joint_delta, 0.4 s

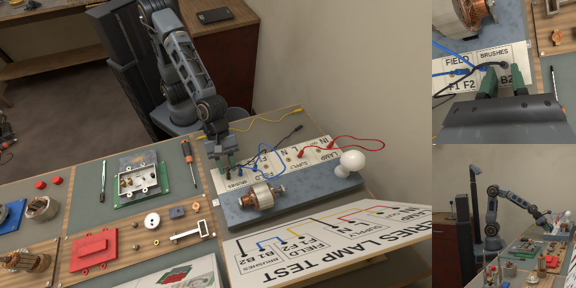R joints 19 -1 125 -24 20 36, 474 -172 83, 53 -33 -78, -56 -83 -2, 28. Torso joints 311. Base. Camera 677 -396 643, -42 40 -82, 76 65 -8

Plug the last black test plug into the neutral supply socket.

R438422493644580543500 B500500500
